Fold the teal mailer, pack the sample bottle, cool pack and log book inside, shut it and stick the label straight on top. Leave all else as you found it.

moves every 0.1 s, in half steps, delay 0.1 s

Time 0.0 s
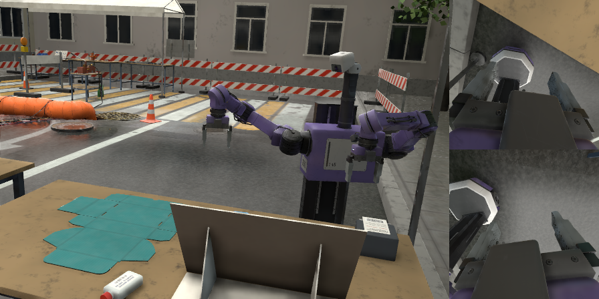C514 R496603661500600500400500495094e527575734 L631611591500600500400500495094e701562638

hold
R500496500 L500496500
R500486500e500486500 L500486500e500486500
R500472500e500472500 L500472500e500472500
R502456501e500456500 L500456500e500456500
R502444501e501448498 L502446501e499450502
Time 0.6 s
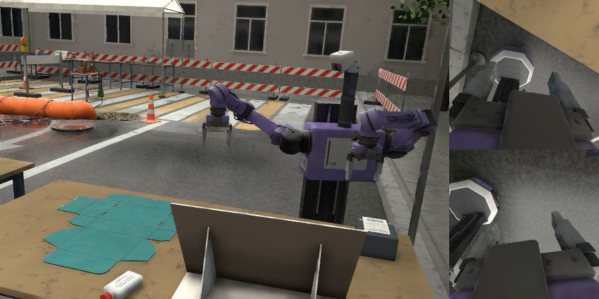C514 R496601661500600500400500495094e527573734 L631608591500600500400500495094e700559638

R502438501e501442498 L502440501e498446503
R500444500e501446498 L502444501e499448502
R500448500e500448500 L500448500e500450500
R500448500e500448500 L500448500e500450500
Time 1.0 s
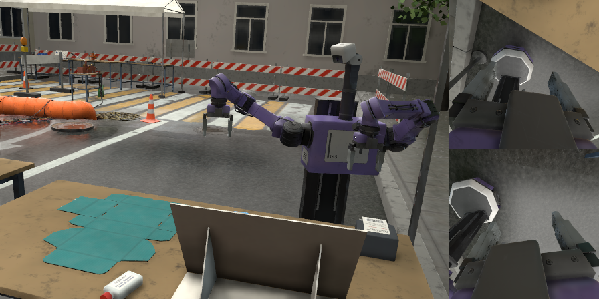C514 R496591661500600500400500495094e527563734 L632598591500600500400500495094e700550639

R500450500e500450500 L500450500e500450500
R500452500e500452500 L500452500e500450500
R500450500e500450500 L500450500e500450500
R500450500e500450500 L500450500e500450500
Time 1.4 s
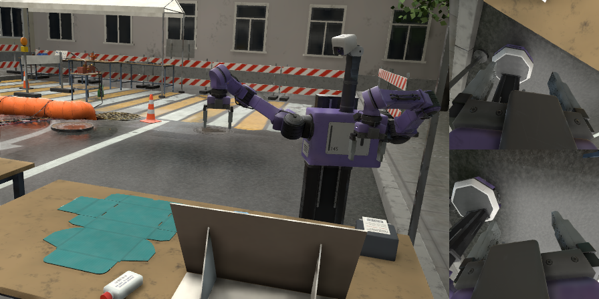C514 R496582661500600500400500495094e527554734 L632589591500600500400500495094e700541639

R500450500e500450500 L500450500e500450500
R502450501e500452500 L500450500e500450500
R502450501e500450500 L500450500e500450500
R500454500e499454502 L500454500e501452498
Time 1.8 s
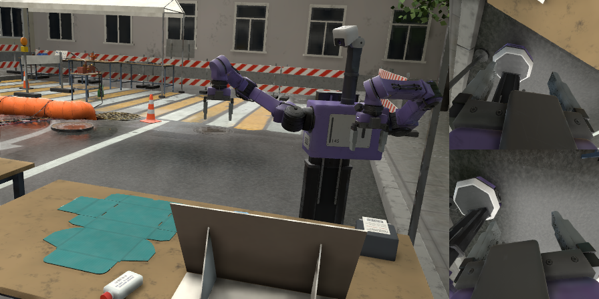C514 R496574661500600500400500495094e527545734 L631581591500600500400500495094e700532639

R500464500e498460503 L502464501e505454496
R500476500 L502476501e505470496
L500490500e501486498
hold
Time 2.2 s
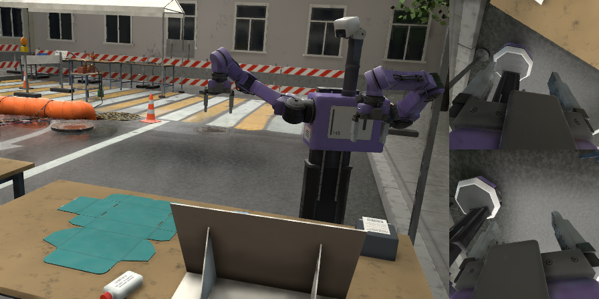C514 R496566661500600500400500495094e527537734 L632573591500600500400500495094e701524638

hold
hold
hold
hold
L501500498
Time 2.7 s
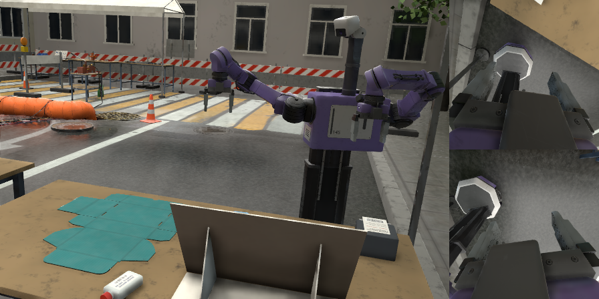C514 R496565661500600500400500495094e527537734 L631573591500600500400500495094e700524638

L504502495497496500500
L505504489495492504500
L505504484491488506500
L507504478488486509500
L506506472485480511500e527498500
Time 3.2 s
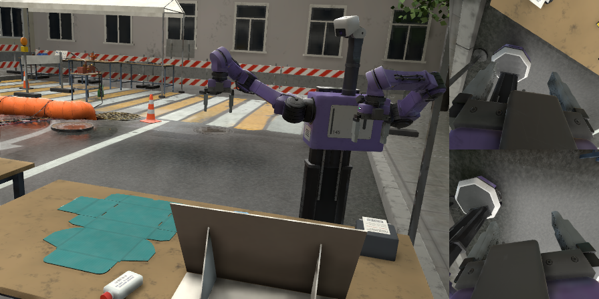C514 R496565661500600500400500495094e527537734 L632574590499600498400499492094e702524638

L506508468484476515500e532498501
L506508465481472519500e536498502
L504506464481470523500e543504502
L503504462480466530500e549506501
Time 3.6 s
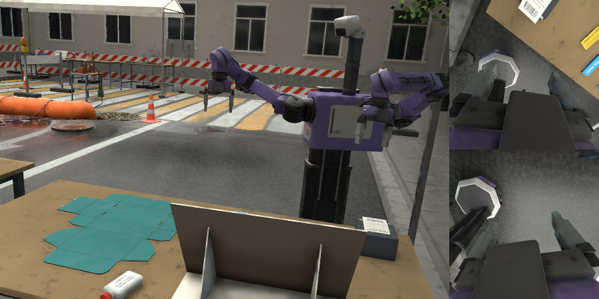C514 R496565661500600500400500495094e527537734 L633575584491599487403488478094e707524638

L500500463481462536500e555508503
L496496465482460541500e558508505
L494492468484460548500e560510507
L489486472486460557500e565512510
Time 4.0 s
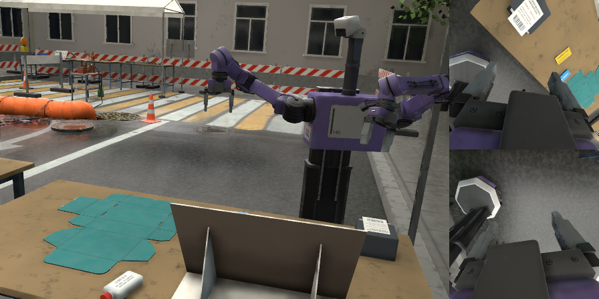C514 R496565661500600500400500495094e527537734 L633575577476593472415466460094e716526638

L486476475488462563500e566516511
L483464480489464569500e565516513
L483452483489468572500e564518515
L479438487487476575500e560518517
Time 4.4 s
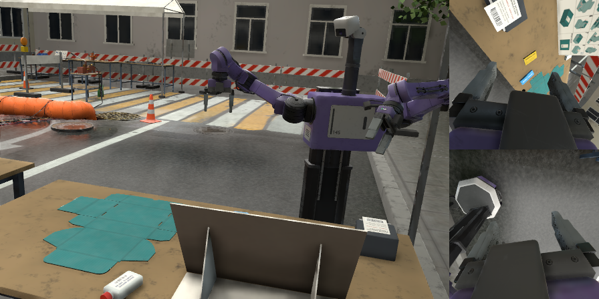C514 R496565661500600500400500495094e527537734 L630572572453577456445436447094e728528640

L478422493483486577500e554518517
L473408503479500576500e550518517
L470400520472516571500e543516516
L467402545469532562500e537516514
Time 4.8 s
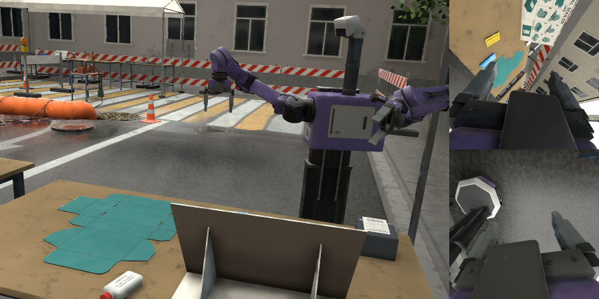C514 R496565661500600500400500495094e527537734 L626559571430544444486415450094e738531643

L467416575467550548500e529512514
R500500500 L467444605469564532500e525512511
L475484628473574513500e521512508
L490526639479578492500e518514506
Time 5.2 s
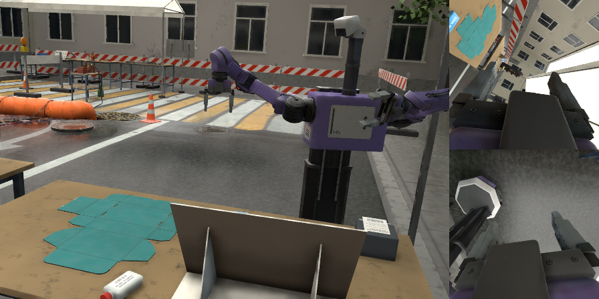C514 R496565661500600500400500495094e527537734 L621543582408509461505405468094e743533646

L509568640485576474500e517512507
L531606630489572455500e515510506
L556632613492564440500e512508507
L579648588494552426500e512506507
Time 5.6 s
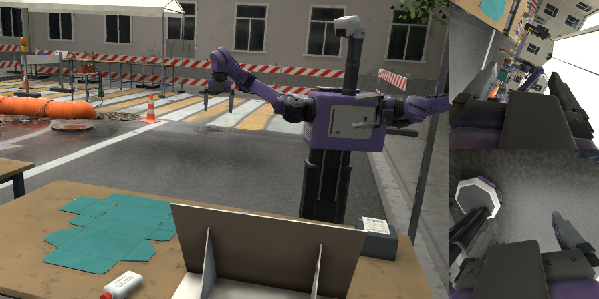C514 R496565661500600500400500495094e527537734 L621552607402517505482404481094e747535647

L601654559493540418500e511506505
L616650531491526414500e508502506
L627638506487516413500e508504506
L632620486483506415500e506504505
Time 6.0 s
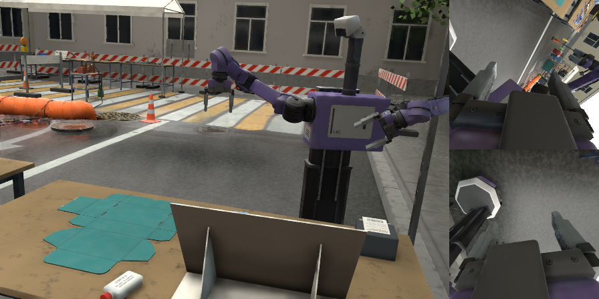C514 R496565661500600500400500495094e527537734 L635575620420554527442418493094e750537649

L632598468479500420500e505502504
L628578458477494426500e505502504
L616560454477490433500e503500502
L603542454477488443500e504506501
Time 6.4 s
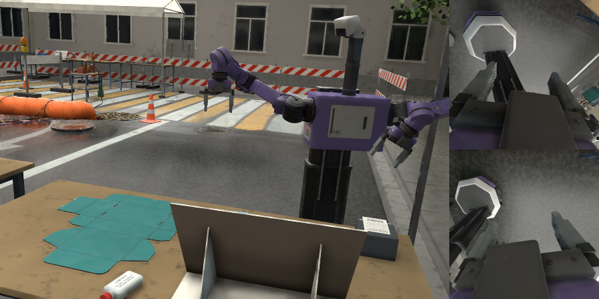C514 R496565661500600500400500495094e527537734 L661598616462590520408461502094e752538650

L589528456477488453500e502502501
L573516462480490463500e503500502
L555510469484492471500e500498500
L537504477488494479500e498498499
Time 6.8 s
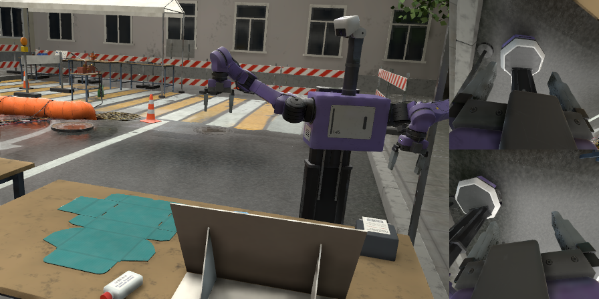C514 R496565661500600500400500495094e527537734 L678604609491599506400491498094e753539651

L521502485
L508500493496498495500
hold
hold
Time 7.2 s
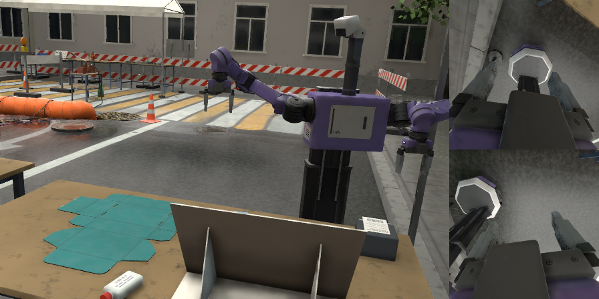C514 R496565661500600500400500495094e527537734 L683605606500600500400500496094e753538651

hold
R502504497
R504512488500502497500
R512526474499502492500e482518487
R519542457497504488500e472530477
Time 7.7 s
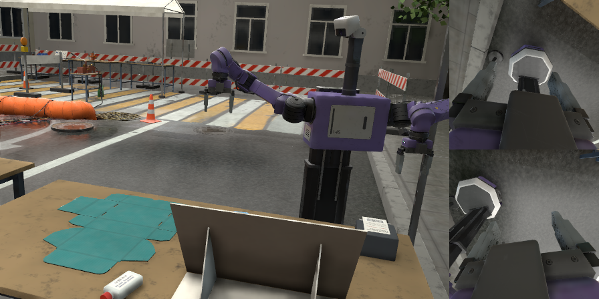C514 R496566660500600500400500495094e527537734 L683605606500600500400500495094e753538651

R529558440496504482500e462544467 L500500500
R541568424495504479500e458550456
R558574408496504475500e451560439
R578578394499502474500e450562423
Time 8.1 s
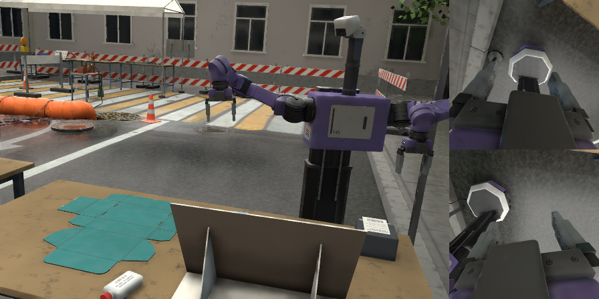C514 R501575650510599497401510498094e521544728 L683605606500600500400500496094e753538651

R599576382501502476500e451564407
R622570374502500477500e458560395
R644562372504498478500e466554381
R664552378506496482500e476544368
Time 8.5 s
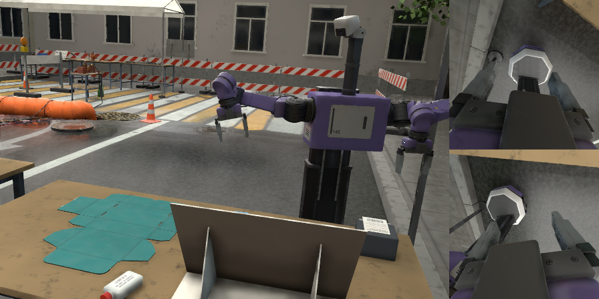C514 R517589630526597497403526499094e512555713 L683605606500600500400500496094e753538651

R682540388507496488500e488530357
R693528403506494495500
R697520421507494500500e518504354 Le500500500
R694514439505492506500e533488358
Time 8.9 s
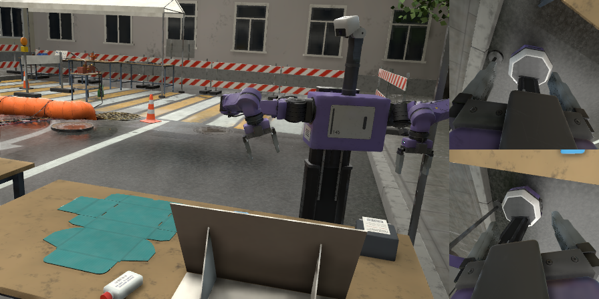C514 R544596612533594502406534499094e509561688 L683605606500600500400500496094e753538651

R685510457503494512500e544468366
R671510474501496518500e553458377
R654510489499498522500e561452391
R633512501496498522500e566444407
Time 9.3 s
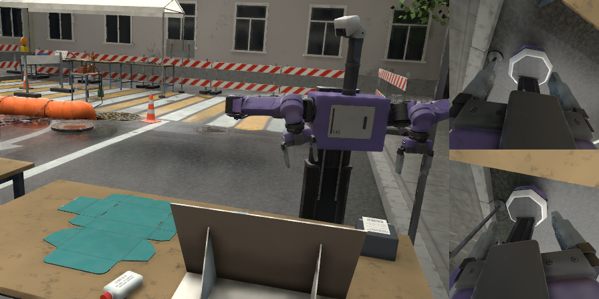C514 R581599600527596508404527496094e516557662 L683605606500600500400500496094e753538651

R612514506493498522500e566442424
R590516509492500521500e564442440
R572514511492502521500e561448451
R555514510491502518500e552456463
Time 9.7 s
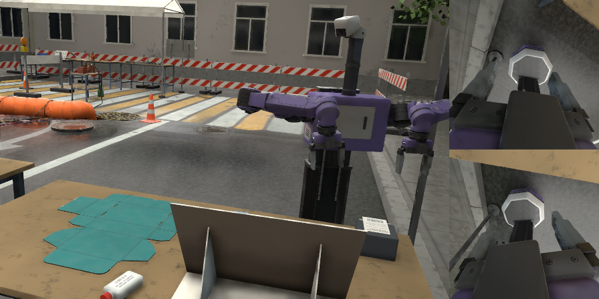C514 R601602600514599506401514494094e528547647 L683605606500600500400500496094e753538651

R538512508492502514500e543462475
R525510506495502511500e532470484
R515506503495502506500
R508502503498500503500
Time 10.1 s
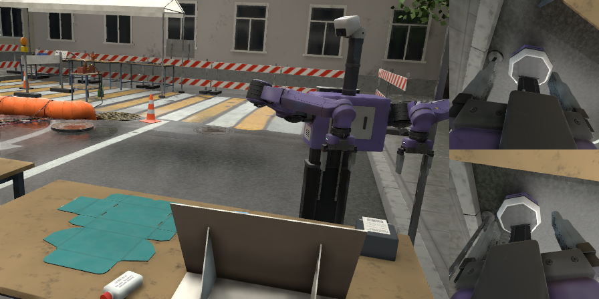C514 R611604602502600501400502495094e537540642 L683605606500600500400500496094e753538651

hold
R500500500
hold
hold
B500500499
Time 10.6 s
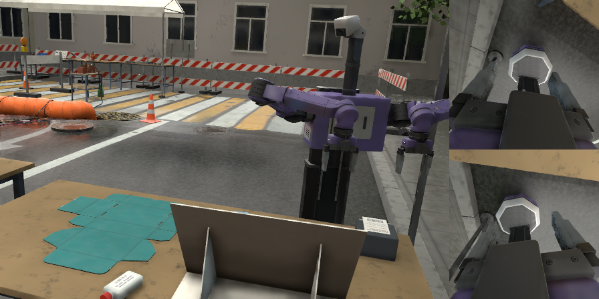C514 R612605602500600500400500495094e538539641 L683605606500600500400500496094e753538651

B500500495
B500500488
B500500480
R497500500 B500500473
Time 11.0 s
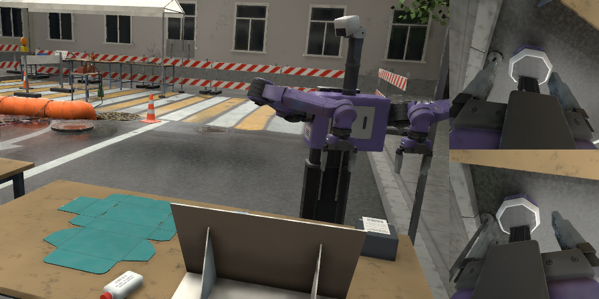C514 R610605603500600500400500497094e537539642 L681605605500600500400500498094e752538649

B500500466
L497500500 B500500459
B500500452
B500500446
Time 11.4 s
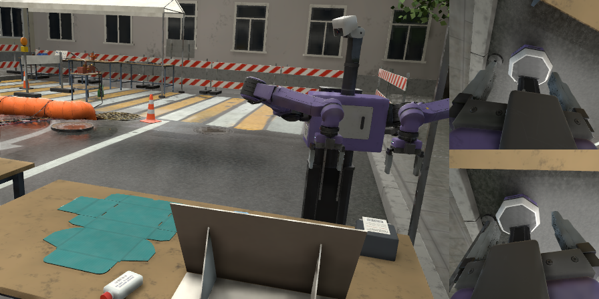C514 R599605607500600500400500507094e531539652 L669605602500600500400500508094e745538639

R497500500 B500500441
B500500436
B500500430
B500500425
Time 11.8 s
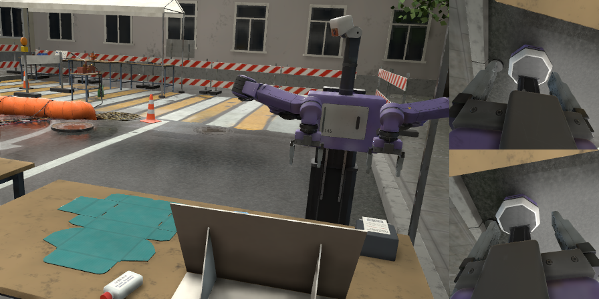C514 R583605615500600500402500522094e522539671 L652605599500600500402500522094e732538624

L497498500 B500500422
R499498502500502500500 B500500419
B500500416
L500500500 B500500413
